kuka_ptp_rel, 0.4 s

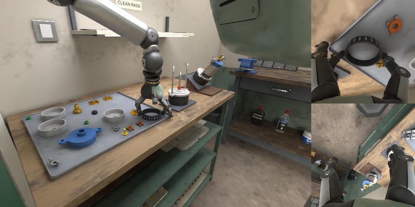R joints 140 36 -123 120 -70 34 79, 449 -183 363, 0 0 -100, 0 100 0, 126, tips 0 -75 145, 23 74 147, 0 74 147, -23 74 147. L joints 83 45 -115 113 -58 -26 66, 467 222 27, 20 1 -98, -6 100 0, 87, tips 0 54 145, 23 -86 141, 0 -51 147, -23 -86 141. Torso joints 831. Base. Camera -153 219 343, 92 -2 -40, -2 -100 2

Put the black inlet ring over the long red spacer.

R: PTP_REL {A1 -0.05, A2 0.06, A3 0.04, A4 0.27, A5 0.09, A6 -0.18, A7 0.24}
L: PTP_REL {A1 0.95, A2 -3.70, A3 1.48, A4 -8.34, A5 -5.15, A6 14.11, A7 -1.95}
L: GRIP(101.6)
L: SET_thumb({thumb_x 0.0, thumb_y 6.8, thumb_z 0.0})
L: SET_index({index_x 0.0, index_y -10.7, index_z -6.4})
L: SET_middle({middle_x 0.0, middle_y -7.5, middle_z 0.1})
L: SET_ring({ring_x 0.0, ring_y -10.7, ring_z -6.7})
SET_torso({t1 1.3})
